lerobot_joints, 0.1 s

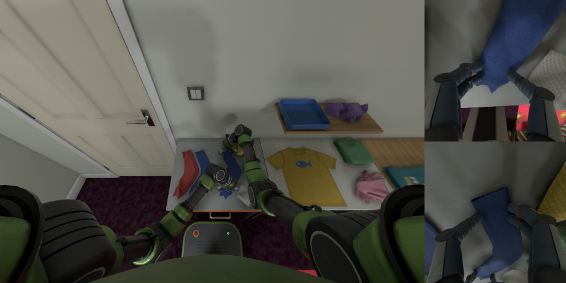R joints -6 22 70 40 -94 87, 584 -103 818, 0 0 -100, 18 -98 0, 42, tips 0 -30 146, 12 29 146, -12 29 147. L joints -40 -2 101 35 -78 119, 350 -86 818, 0 0 -100, -16 -99 0, 42, tips 0 30 146, 12 -29 147, -12 -29 146. Torso joints 662. Base. Head 0 55. Camera 105 -1 1657, 57 0 -82, 0 -100 0
{"right_j1.pos": -5.5, "right_j2.pos": 21.7, "right_j3.pos": 70.0, "right_j4.pos": 39.7, "right_j5.pos": -94.4, "right_j6.pos": 87.1, "right_grip.pos": 34, "right_thumb_x.pos": 0.0, "right_thumb_y.pos": -30.4, "right_thumb_z.pos": 145.7, "right_index_x.pos": 11.5, "right_index_y.pos": 29.1, "right_index_z.pos": 146.3, "right_middle_x.pos": -11.5, "right_middle_y.pos": 29.1, "right_middle_z.pos": 146.5, "left_j1.pos": -40.2, "left_j2.pos": -2.4, "left_j3.pos": 100.9, "left_j4.pos": 34.6, "left_j5.pos": -77.6, "left_j6.pos": 119.4, "left_grip.pos": 33, "left_thumb_x.pos": 0.0, "left_thumb_y.pos": 29.7, "left_thumb_z.pos": 145.6, "left_index_x.pos": 11.5, "left_index_y.pos": -28.9, "left_index_z.pos": 146.6, "left_middle_x.pos": -11.5, "left_middle_y.pos": -28.9, "left_middle_z.pos": 146.4, "t1.pos": 662.3, "forward.pos": 0.0, "left.pos": 0.0, "turn_left.pos": 0.0, "pan.pos": -0.1, "tilt.pos": 55.0}

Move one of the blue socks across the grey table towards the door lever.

{"right_j1.pos": -5.5, "right_j2.pos": 21.7, "right_j3.pos": 69.8, "right_j4.pos": 39.8, "right_j5.pos": -94.3, "right_j6.pos": 87.0, "right_grip.pos": 30, "right_thumb_x.pos": 0.0, "right_thumb_y.pos": -25.3, "right_thumb_z.pos": 145.7, "right_index_x.pos": 11.5, "right_index_y.pos": 25.1, "right_index_z.pos": 146.2, "right_middle_x.pos": -11.5, "right_middle_y.pos": 24.9, "right_middle_z.pos": 146.3, "left_j1.pos": -40.2, "left_j2.pos": -2.5, "left_j3.pos": 100.8, "left_j4.pos": 34.7, "left_j5.pos": -77.4, "left_j6.pos": 119.3, "left_grip.pos": 29, "left_thumb_x.pos": 0.0, "left_thumb_y.pos": 24.7, "left_thumb_z.pos": 145.6, "left_index_x.pos": 11.5, "left_index_y.pos": -23.9, "left_index_z.pos": 146.5, "left_middle_x.pos": -11.5, "left_middle_y.pos": -23.9, "left_middle_z.pos": 146.4, "t1.pos": 662.1, "forward.pos": 0.0, "left.pos": -0.2, "turn_left.pos": 0.0, "pan.pos": -0.1, "tilt.pos": 55.0}
